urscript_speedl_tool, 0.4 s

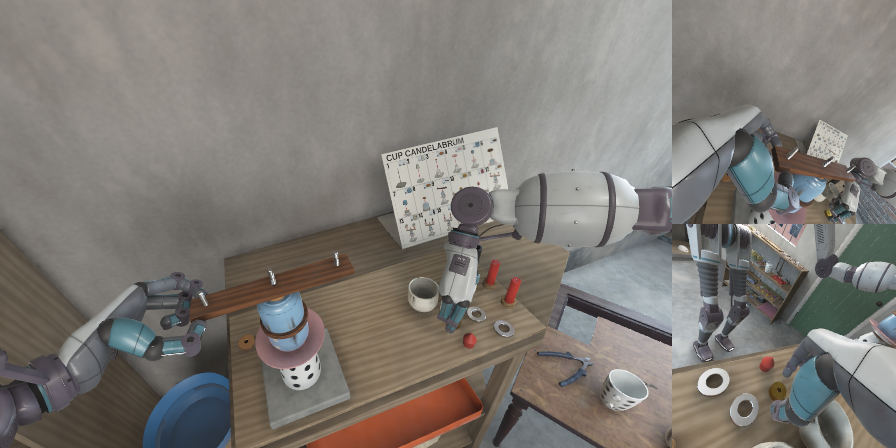R 215 606 435, 0 100 -1, -52 0 -85, 28, tips 21 25 153, 22 92 155, 9 54 93. L -234 362 294, 88 37 31, 33 0 -94, 26, tips 24 -26 133, 25 -90 135, 8 -54 93. Camera 652, -6 59 80, 100 10 0

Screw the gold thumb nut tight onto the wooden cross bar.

speedl(in_tool([0.000, -0.001, 0.035, 0.00, 0.00, 0.00]), a=5) # right
rq_move(195) # right
set_thumb([0.000, 0.000, 0.000]) # right
set_index([0.000, 0.000, 0.000]) # right
set_middle([0.000, 0.000, 0.000]) # right
speedl(in_tool([0.000, 0.000, 0.000, 0.00, 0.00, 0.00]), a=5) # left
rq_move(216) # left
set_thumb([-0.001, -0.011, 0.001]) # left
set_index([0.004, 0.015, -0.001]) # left
set_middle([0.000, 0.000, 0.000]) # left
